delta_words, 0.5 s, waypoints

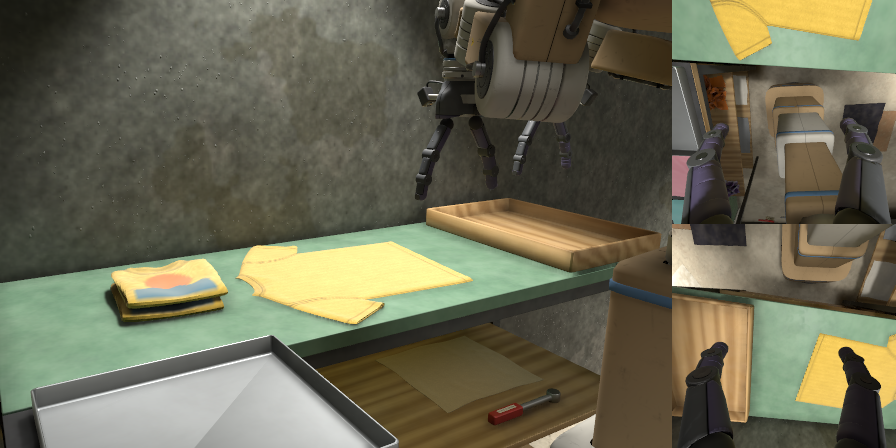R 382 155 1109, 0 100 0, -80 0 -60, 126, tips 0 -74 146, 0 74 147. L 179 153 867, 0 100 0, 80 0 60, 126, tips 0 75 146, 0 -74 147. Base. Camera 1175, 0 24 97, 100 -1 0

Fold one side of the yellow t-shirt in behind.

R right 1 tipaway 0 L right 1 B543536453
